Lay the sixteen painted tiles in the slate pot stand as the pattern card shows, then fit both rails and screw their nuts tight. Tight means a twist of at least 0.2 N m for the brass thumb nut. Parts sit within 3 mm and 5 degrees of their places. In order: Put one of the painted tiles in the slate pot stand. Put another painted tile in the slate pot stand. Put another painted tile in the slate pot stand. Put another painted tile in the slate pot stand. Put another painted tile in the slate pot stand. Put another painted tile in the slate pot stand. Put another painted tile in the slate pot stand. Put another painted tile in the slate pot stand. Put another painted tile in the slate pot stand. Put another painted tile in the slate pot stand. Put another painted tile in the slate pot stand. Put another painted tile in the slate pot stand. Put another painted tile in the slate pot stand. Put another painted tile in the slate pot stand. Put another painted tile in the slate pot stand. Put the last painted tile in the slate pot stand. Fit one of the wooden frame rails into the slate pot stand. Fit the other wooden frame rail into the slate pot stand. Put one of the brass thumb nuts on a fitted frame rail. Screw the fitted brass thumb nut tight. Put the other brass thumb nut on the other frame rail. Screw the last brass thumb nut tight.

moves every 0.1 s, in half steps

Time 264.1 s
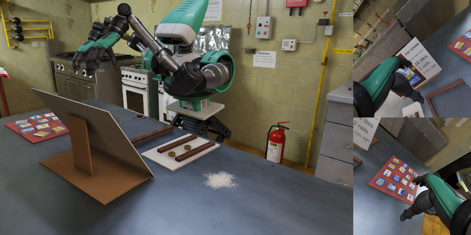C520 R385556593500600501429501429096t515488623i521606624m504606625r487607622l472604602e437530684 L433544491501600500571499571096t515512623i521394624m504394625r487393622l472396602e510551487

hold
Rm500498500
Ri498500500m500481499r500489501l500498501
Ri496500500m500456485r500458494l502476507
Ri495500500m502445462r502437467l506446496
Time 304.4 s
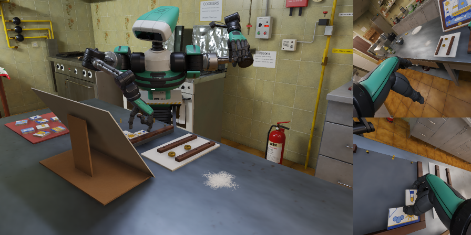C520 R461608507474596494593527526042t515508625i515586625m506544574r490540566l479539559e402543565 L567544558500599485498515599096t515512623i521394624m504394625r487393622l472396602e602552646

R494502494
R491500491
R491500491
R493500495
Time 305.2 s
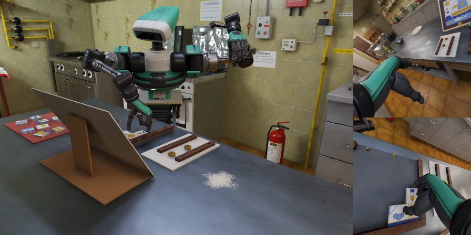C520 R460609506474596494593527526043t515507625i515586625m506544574r490540566l479539559e402544565 L567544558500599485498515599096t515512623i521394624m504394625r487393622l472396602e602552646

R494460510e489476508
R471456525501494497500e461474517
R445466541502490495500e431478529
R419482560502486495500e407486542
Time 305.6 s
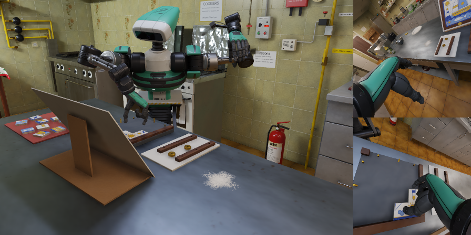C520 R454601511476597493592525531043t515507625i515586625m506544574r490540566l479539559e394539569 L567544558500599485498515599096t515512623i521394624m504394625r487393622l472396602e602552646

R402492574503482494500e392494557
R395498583505480493500e392506569
R393502584505480493500e402514574
R395500583505480493500e410516581
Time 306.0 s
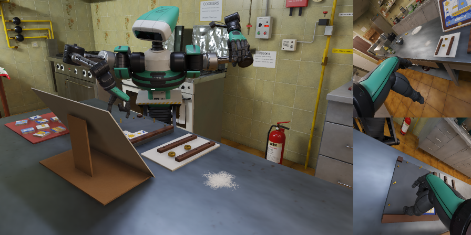C520 R432600527482598491588520544043t515507625i515586625m506544574r490540566l479539559e371539583 L567544558500599485498515599096t515512623i521394624m504394625r487393622l472396602e602552646

R395500583507480492500e419522585
R395500583507480492500e429528587
R392500582506480494500e440530590
R392500582506480494500e449534590
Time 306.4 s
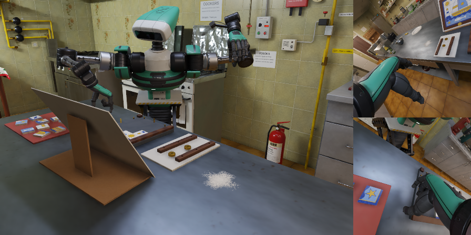C520 R410600544490599492581513557043t515507625i515586625m506544574r490540566l479539559e355545602 L567544558500599485498515599096t515512623i521394624m504394625r487393622l472396602e602552646

R395500583509480495500e458538589
R395500583509480495500
R394502581509480495500
R394502581507480496500
